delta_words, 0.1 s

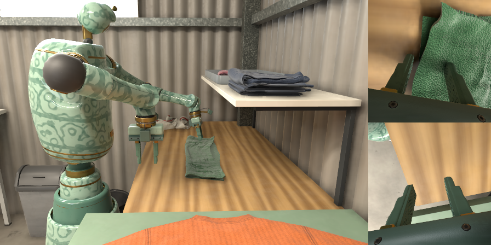R -123 338 876, 1 100 0, 100 -1 2, 43. L 95 451 1522, 22 96 -16, -16 -13 -98, 47. Base. Camera 1229, 0 23 97, 100 0 0

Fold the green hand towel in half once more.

R right 0 L left 1 down 2 near 5 close 18 B500500500
